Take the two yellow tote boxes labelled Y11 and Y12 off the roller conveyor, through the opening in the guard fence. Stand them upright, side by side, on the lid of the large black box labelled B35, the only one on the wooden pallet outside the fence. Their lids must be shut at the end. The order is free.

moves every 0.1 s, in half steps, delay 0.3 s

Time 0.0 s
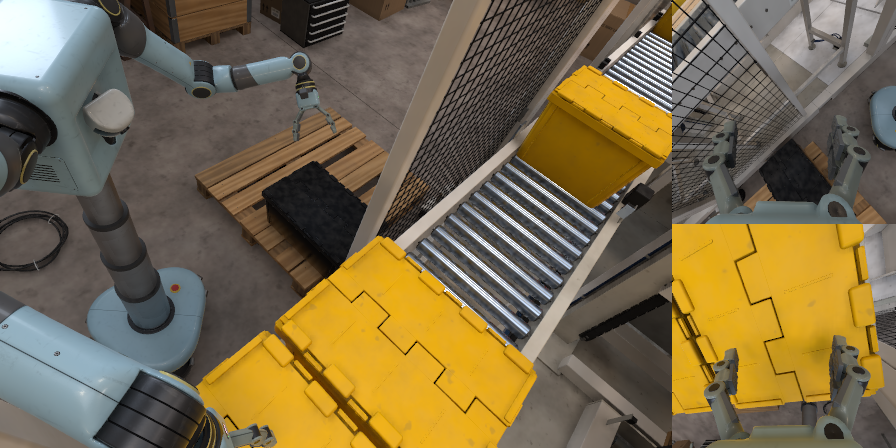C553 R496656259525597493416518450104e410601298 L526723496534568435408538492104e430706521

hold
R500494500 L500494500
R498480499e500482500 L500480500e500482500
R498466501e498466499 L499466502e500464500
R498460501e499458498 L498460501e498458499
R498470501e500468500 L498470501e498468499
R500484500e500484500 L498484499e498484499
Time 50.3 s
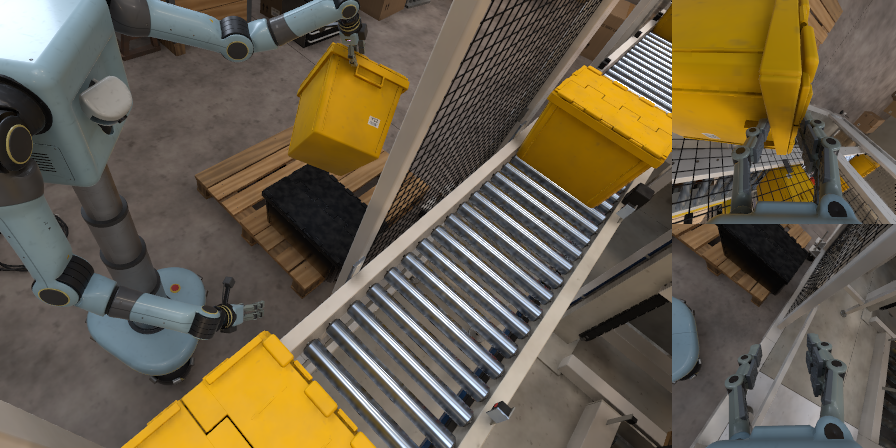C553 R493791373546572553589457482058e392720348 L550679549534587535517458589038e459661512

hold
hold
R496500499 L495490496
R496504499e499506502 L495494496e501504498
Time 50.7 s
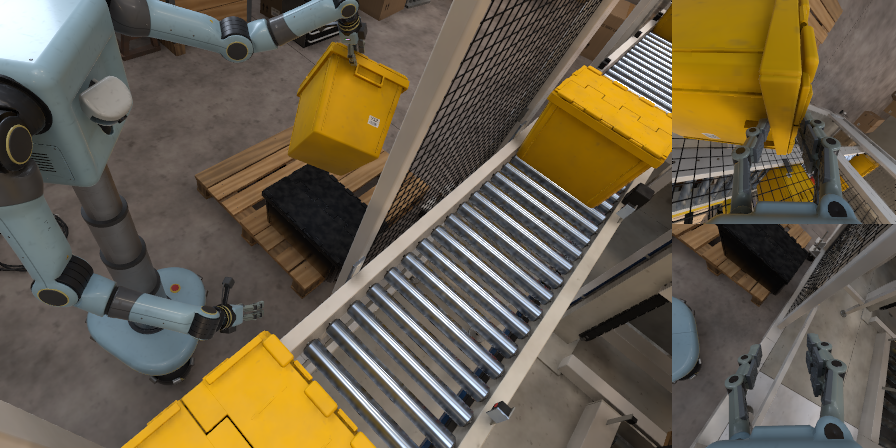C553 R492791373546572553589457482058e392720348 L550678549534587535517458589038e458661512

R498512499e500514500 L495500496e502510499
R498518499e500522500 L495506496e502518499
R498524499e498528499 L495514496e502524499
R497530497e498534499 L495520496e501532498
R497538497e498540499 L493524496e501538498
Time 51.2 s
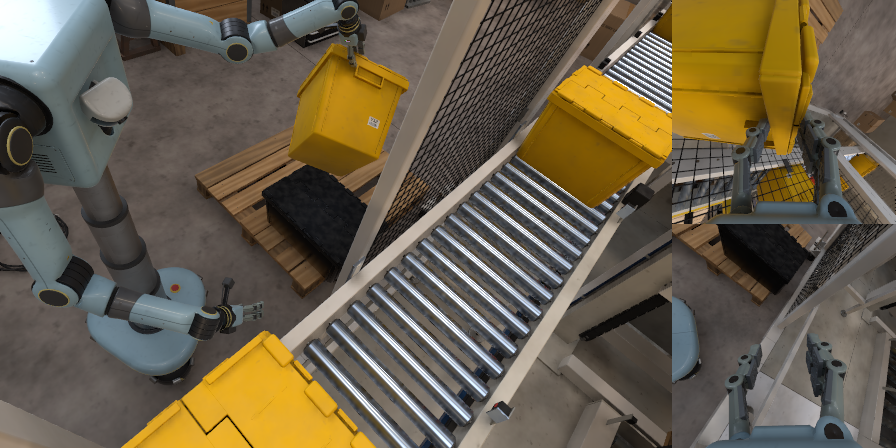C553 R492793373546572553589457482058e392721348 L550680549535587535517458589038e458663512

R496542499e500542500 L493530496e501542498
R496548499e503542503 L495536496e501544498
R499550498e505542504 L495540496e501544498
R499546498e503542503 L495536496e501544498
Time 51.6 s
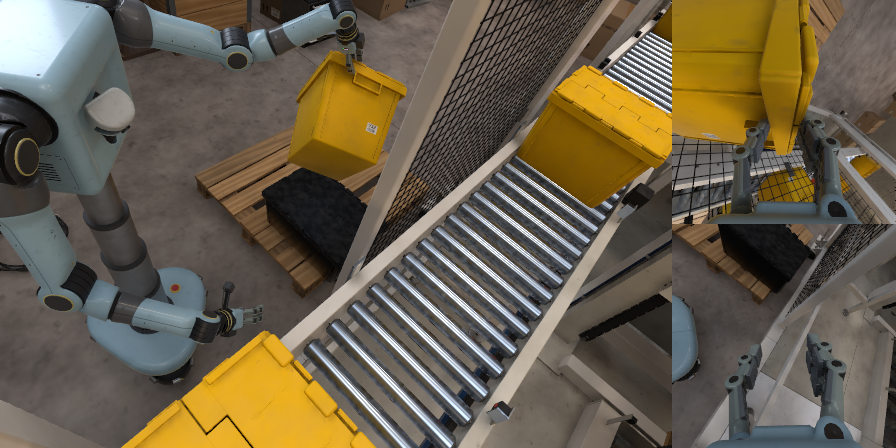C553 R492800373546572553589457482058e392728348 L550687549535587535517458589038e458670512

R496540499e499542502 L495530496e502540499
R496538499e498542501 L495524496e502536499
R496540499e500542500 L493524496e502538499
R499540498e500542500 L493528496e501540498
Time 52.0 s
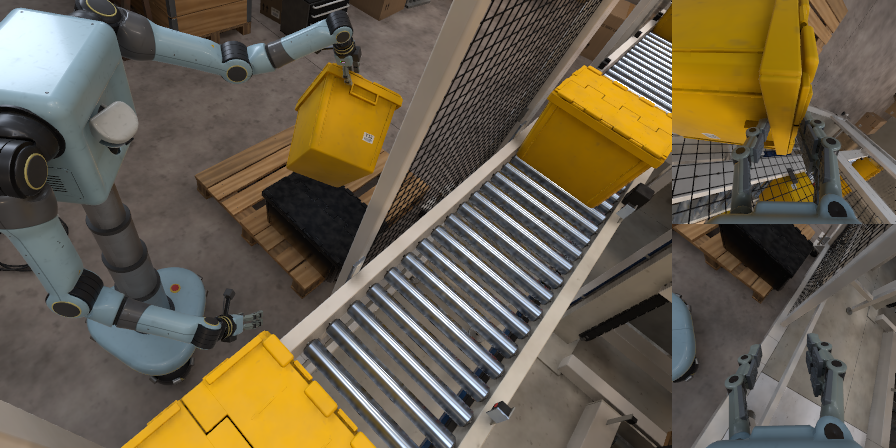C553 R492811373546572553589457482058e393737348 L550698549535587535517458589038e458680512

R499538498e498542499 L495528496e502538499
R496538499e498542499 L495528496e502538499
R496538499e498542499 L495526496e502538499
R496542499e500542500 L495530496e502540499
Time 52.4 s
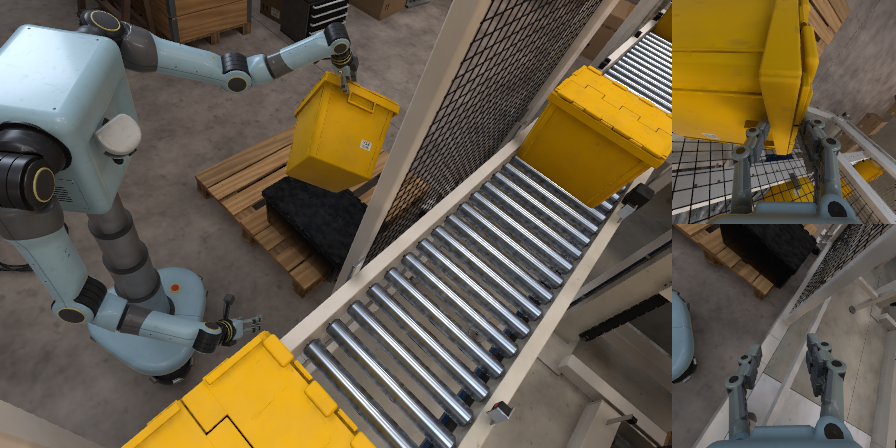C553 R492820373546572553589457482058e392746349 L549707549535587535517458589038e458689512

R499540498e500542500 L495528496e502538499
R498538499e500542500 L495526496e502538499
R498538499e498542499 L495526496e502538499
R496542499e500542500 L495530496e502542499
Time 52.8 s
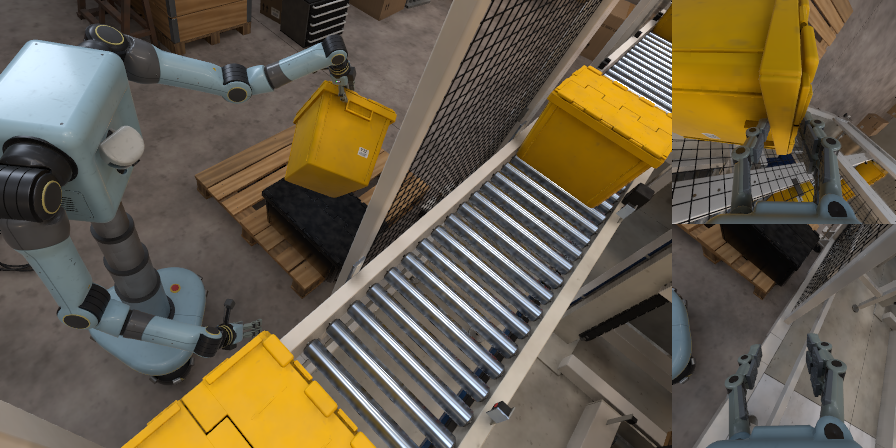C553 R492828373546572553589457482058e392755348 L550716549535587535517458589038e458698512

R496542499e500542500 L495532496e502542499
R496540499e500542500 L495530496502500501500e502540499
R497538497e498542499 L495526496e502538499
R497538497e498542499 L495526496e502540499
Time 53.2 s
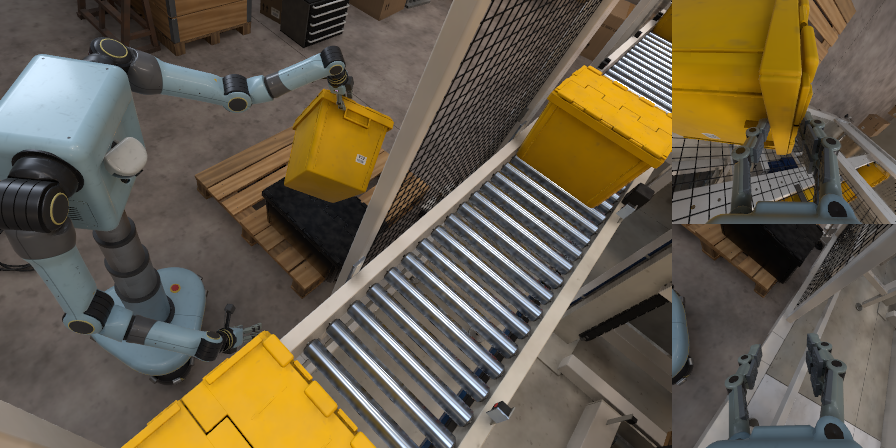C553 R492837373546572553589457482058e392764348 L550724549535587535517458589038e458707512

R498538499e500542500 L495526496e502542501
R498542499e502542501 L495530496e501546502
R498540499500500500500e500542500 L494530498e502544501
R498538499e498542499 L495528496e502542501
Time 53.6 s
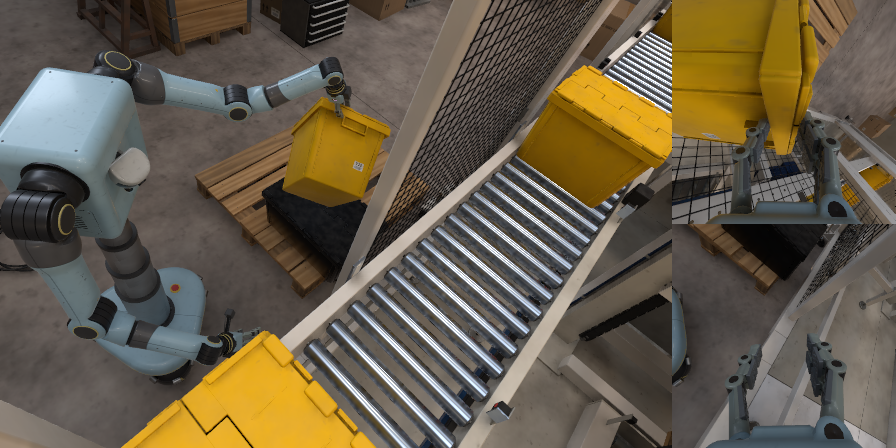C553 R492846373546572553589457482058e392773348 L550733549534587536517457589038e459716512

R499540498e500542500 L495528496e502542501
R497540497e500542500 L495528494e502542501
R496538499e498542499 L497528497e502542501
R498538499e498542499 L496526499e504540501
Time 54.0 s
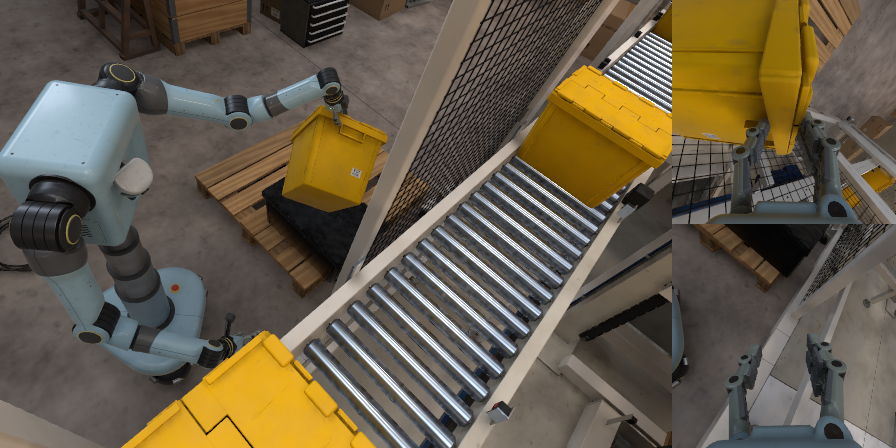C553 R492855373545572553589458482058e392782348 L549743549534587535517457589038e459726512

R498540499e500542500 L494528498e504542501
R498540499e500542500 L495530496e502544501
R498540499e498542499 L495528494e504544501
R498540499e498544499 L495528496e504544501
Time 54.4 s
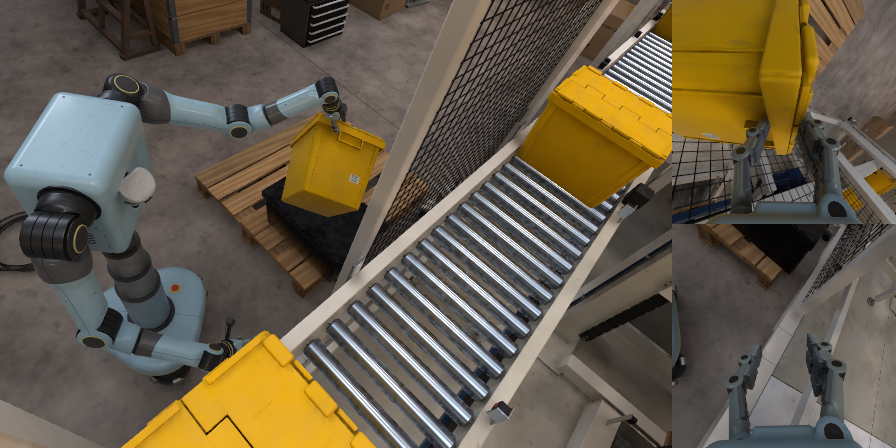C553 R492864373545572553589458482058e392791348 L550751549534587535517458589038e459736512

R497540497e498544499 L495528496e504544501
R497540497e499542498 L496528499e504544501
R498540499e500542500 L497528497e504544501
R500538500e500542500 L497528497e504544501
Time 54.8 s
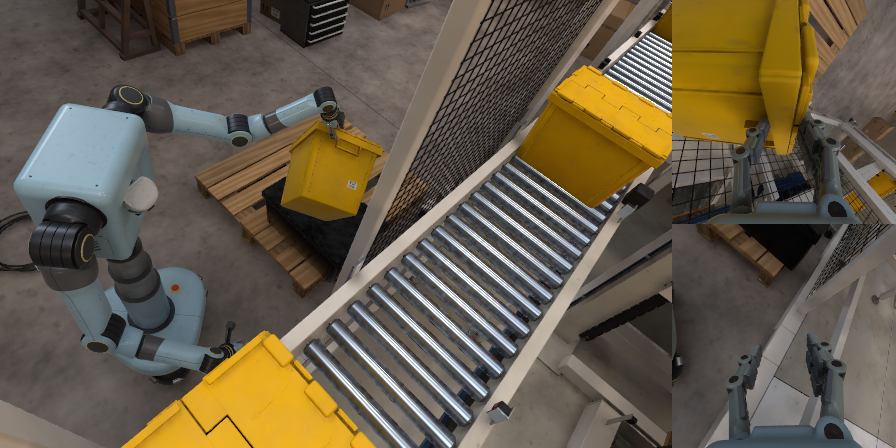C553 R492873373545572553589458482058e392800348 L549760548534587535517458589038e460746513

R498538499e500542500 L495530496e504546501
R499538498e499542498 L495526496e504544501
R498534499e497542497 L495520496e506542502
R498526499e495542496 L495514496e508538502
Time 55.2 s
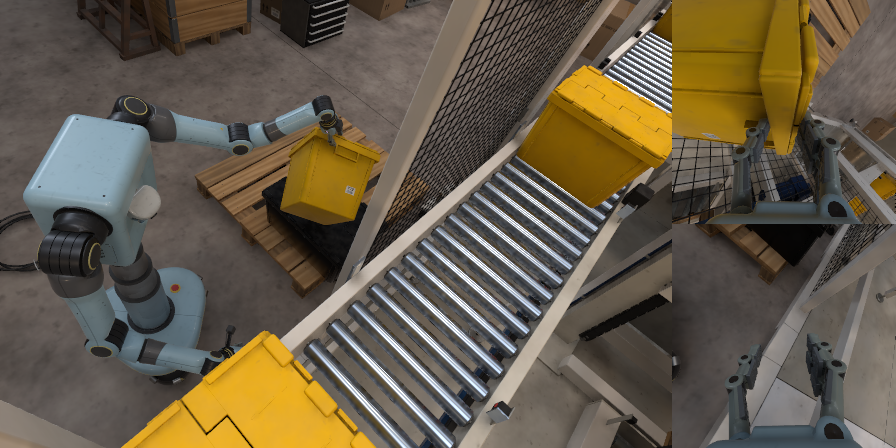C553 R492882373545572553589457482058e392809348 L550769549534587536517457589038e461756513

R498520499e495532496 L497508497e506530502
R499514498e499518498 L497500497e501522502
R501506498e502508501 L497492497501500496500
hold
